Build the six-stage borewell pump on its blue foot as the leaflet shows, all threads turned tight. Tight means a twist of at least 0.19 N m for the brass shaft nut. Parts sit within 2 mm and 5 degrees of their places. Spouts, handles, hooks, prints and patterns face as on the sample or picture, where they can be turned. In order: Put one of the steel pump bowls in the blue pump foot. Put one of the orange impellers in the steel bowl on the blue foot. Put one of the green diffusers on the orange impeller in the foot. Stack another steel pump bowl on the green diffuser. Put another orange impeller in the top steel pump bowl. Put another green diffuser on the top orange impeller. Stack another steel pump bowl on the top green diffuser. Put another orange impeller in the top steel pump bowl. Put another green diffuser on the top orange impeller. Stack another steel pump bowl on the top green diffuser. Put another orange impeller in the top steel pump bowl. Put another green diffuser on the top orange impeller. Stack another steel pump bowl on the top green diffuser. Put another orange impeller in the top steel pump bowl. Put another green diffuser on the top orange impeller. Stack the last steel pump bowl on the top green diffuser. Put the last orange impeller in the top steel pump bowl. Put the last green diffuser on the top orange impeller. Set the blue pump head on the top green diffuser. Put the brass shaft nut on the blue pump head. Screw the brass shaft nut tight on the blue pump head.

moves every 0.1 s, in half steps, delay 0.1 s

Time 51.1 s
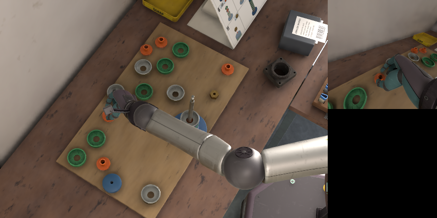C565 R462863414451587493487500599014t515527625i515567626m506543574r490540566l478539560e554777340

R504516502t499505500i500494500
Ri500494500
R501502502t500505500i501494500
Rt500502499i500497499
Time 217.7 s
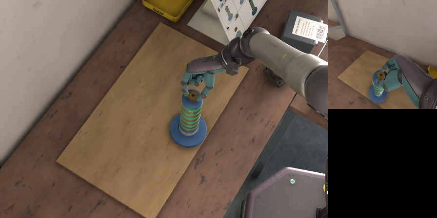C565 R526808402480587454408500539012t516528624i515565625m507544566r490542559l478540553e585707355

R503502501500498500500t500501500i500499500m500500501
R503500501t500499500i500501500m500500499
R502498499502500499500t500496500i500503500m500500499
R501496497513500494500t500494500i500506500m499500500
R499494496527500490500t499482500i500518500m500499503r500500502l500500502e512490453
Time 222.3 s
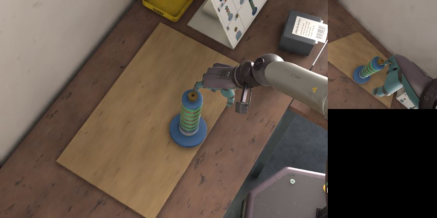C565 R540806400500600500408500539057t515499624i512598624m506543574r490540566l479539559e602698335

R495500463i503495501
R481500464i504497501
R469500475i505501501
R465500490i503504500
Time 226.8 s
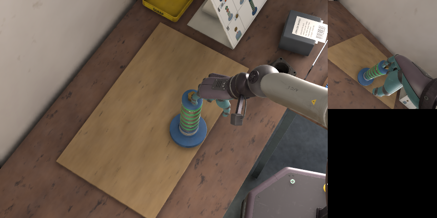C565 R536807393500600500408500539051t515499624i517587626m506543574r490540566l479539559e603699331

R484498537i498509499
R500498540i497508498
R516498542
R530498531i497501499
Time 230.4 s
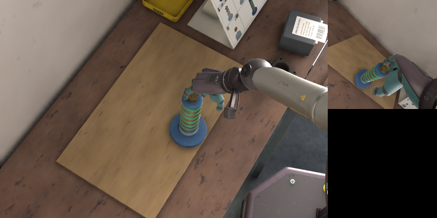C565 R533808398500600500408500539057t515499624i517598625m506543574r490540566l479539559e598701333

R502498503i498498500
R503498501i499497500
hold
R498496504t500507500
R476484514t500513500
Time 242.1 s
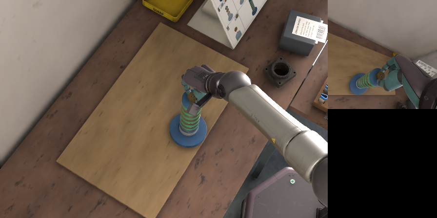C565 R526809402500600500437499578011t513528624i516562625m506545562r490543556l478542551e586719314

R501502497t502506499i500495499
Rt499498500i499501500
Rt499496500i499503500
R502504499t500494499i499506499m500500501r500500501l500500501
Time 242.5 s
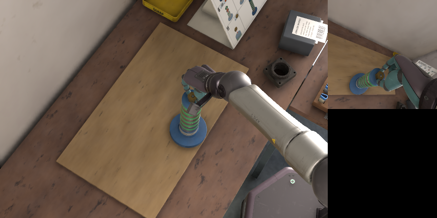C565 R526808402500600500437499578013t513527624i516563626m506545562r490543556l478542551e586719314

R502502499t501487499i499516499m500499505r500498504l500498504
R503494501t501491500i499517499m500499504r500497505l501497504
R504478502t502495501i500516500m500498508r500498506l500499503
R504464502499490498500i500506500m500499507l500500502
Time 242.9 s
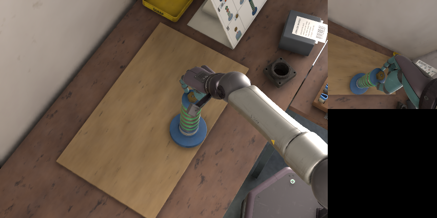C565 R526809402500600500437500578030t513516624i515576625m506544566r490541559l478540554e586719314

R504470502499462498500t501501500i500498500m500500506l500500502
R504484502499432498500i500495501r500500502
R503494505498410501500r500500502l501500502
R502494503499400503500i500497500m500500501r500500502
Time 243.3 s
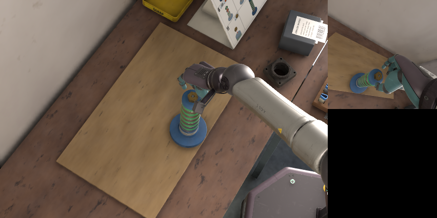C565 R526805402501600500425501566031t515516624i515580625m506544573r490540563l478540556e590711321

R501492502501396504500r500500502l500500502
R499492498501392504500l500500502
R500494500501390504500
R501498502499394503500
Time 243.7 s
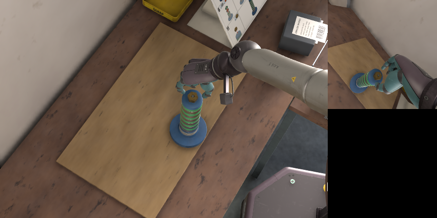C565 R526804402501600500401501513029t515516624i515577625m506544574r490540566l478540558e595701344

R504500502498422501500l501499501
R506500501500456500500
hold
hold
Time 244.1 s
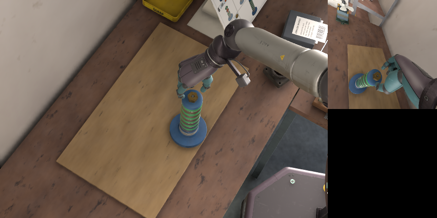C565 R526804402500600500406500465029t515516624i515577625m506544574r490540566l479539560e590703354

hold
hold
R501506502500504500500t500505500i500496500
R503520501500514500500
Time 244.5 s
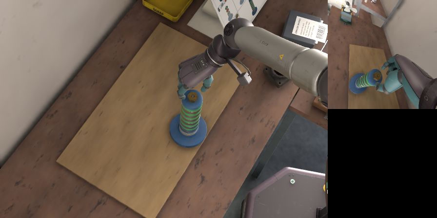C565 R526804402500600500407500463029t515516624i515577625m506544574r490540566l479539560e590703354

R502530499500518500500i500496500
R502526499t500504500i500496500
R503514501i500496500
Rt500503500i500496500
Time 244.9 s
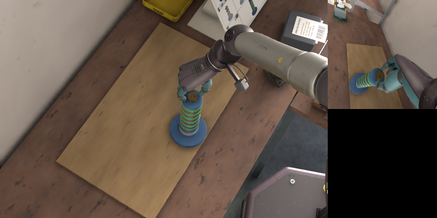C565 R526808402500600500404500471021t515522624i515572625m506543574r490540566l479539560e589704354

Rt500503500i500496500
Rt500503500i500496500
Rt500504500i500496500
Rt500504500i500496500
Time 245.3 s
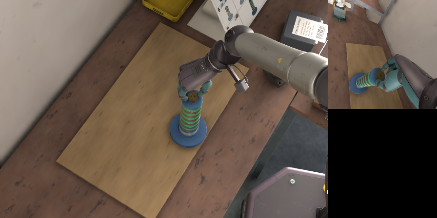C565 R526808402500600500404500471015t515525624i515567625m506543574r490540566l479539560e589704354

Rt500504500i500496500
Rt500501500i500501500
Rt501510497i502489497m500500499r500500499l500500499
Rt502523492i504476491m500500497r500500497l500500497
R503500501498502501500t504533486i506467485
R503502501498514501500t503532487i505468485m500500497r500500497l501500497
R503502501500530500500t503532486i505468485m500500497r500500497l501501497
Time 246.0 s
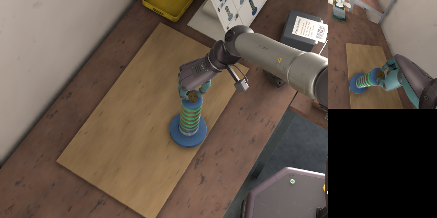C565 R526809402500600500404500472009t515530624i515564625m506544572r490540563l479539557e589704354

R503504501500542500500i506468485m500500497
R503506501500548500500t505532486m500500497r500500497l500500498
R503506501500548500500m500500497r500500497l500500498
R501504502502550499500
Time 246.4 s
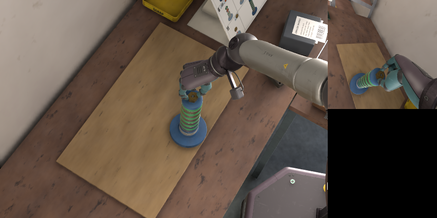C565 R526809402500600500400500494009t511530623i517564625m506544568r490540560l479539554e591703351

R502504503502550499500t511532486m500500497r500501498l500501498
R502504503500550500500
R504504502500550500500
R504504502500550500500t515533486i504470486m500501498r499501499l500501499
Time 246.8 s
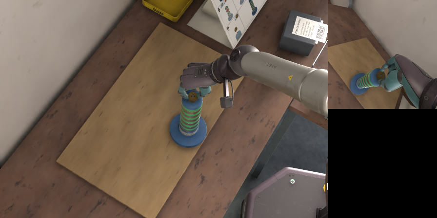C565 R526809402500600500402500522009t508530623i517563625m506544565r491541558l479540552e593702345

R504504502502550499500
R505504504501550497500
R504504502500542500500t517533486r500501499l500501499
R504504502500532500500
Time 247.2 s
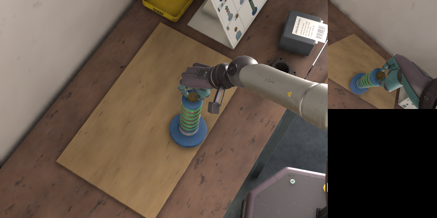C565 R526809402500600500412500548010t510529623i516563625m506545563r490541557l478541551e594703337

R504504499500522500500
R503504501500520500500t516534485r500501499
R503504501500518500500
R503504501500520500500
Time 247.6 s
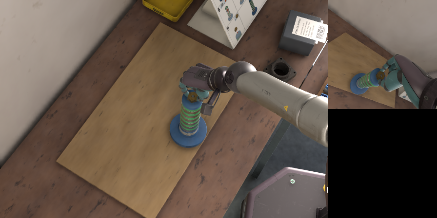C565 R526809402500600500420500559010t510529623i516563625m506545563r490542556l478542551e592706331

R504504499499526498500t517534485i505471487
R504504499499536498500
R503504501501532497500
R503504501502520499500
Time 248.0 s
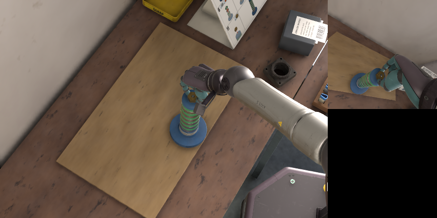C565 R526809402500600499429501571010t512529624i515563625m506545563r490543555l478542551e589711323

hold
hold
Rt516535484i506471487
hold
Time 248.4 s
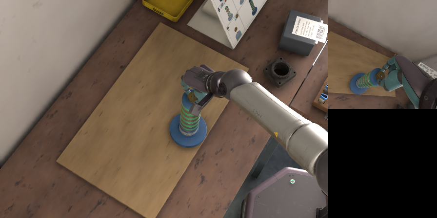C565 R526809402500600500433500574010t512529624i515563625m506545563r490543555l478542550e587715317

Rt510520494i503483495
Rt500502500i500498500
R502502499t499498500i500502500
R502504499t499496500i500503500
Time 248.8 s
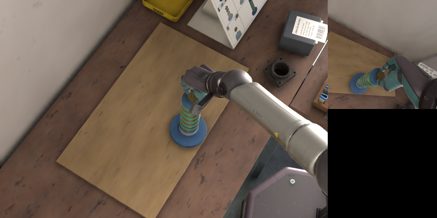C565 R526809402500600500433500575012t512528624i515564625m506545563r490543555l478542550e587715317

Rt501491500i500509500m500500502r500499502l500499501
R504502499t503487500i500515500m500499505r500499504l500498504
R504492502t503487500i499517500m500498507r500498508l501497504
R505474504t502494500i499515500m500499507l501498505
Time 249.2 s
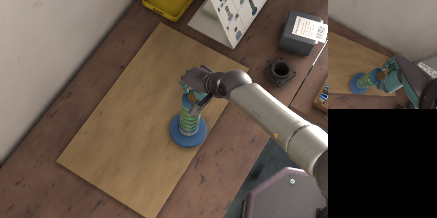C565 R526809402500600500434500575027t514517624i515574625m506544566r490541558l478540553e587716317

R503464505500486500500t501500500i500503500m500500506r500500504
R502472503500458500500t500503500i500496500r500500502
R502486503500446500500i500494500r500500502l500500502
R503492505501458502500m500500501
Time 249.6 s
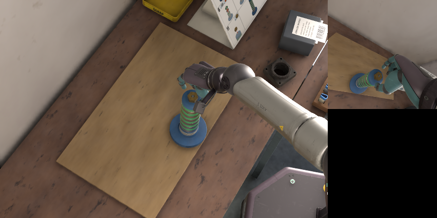C565 R526805402501600500425501566032t515515624i515580625m506543573r490541564l479539557e590712320

Rr500500502l500500502e521468546
hold
hold
hold
